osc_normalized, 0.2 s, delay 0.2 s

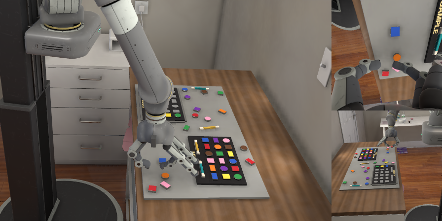R 446 -338 46, 6 0 -100, 100 2 6, 28, tips 0 -27 158, 30 125 157, 0 25 160, -30 125 157. Base. Camera 517 -1406 899, -4 86 -52, 99 10 8

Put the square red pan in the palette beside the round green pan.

[0.010, -0.115, -0.023, -0.003, -0.006, -0.016, 0.64, 0.000, 0.000, 0.000, 0.000, 0.000, 0.000, 0.000, 0.000, 0.000, 0.000, 0.000, 0.000, 0.000, 0.000, 0.000]
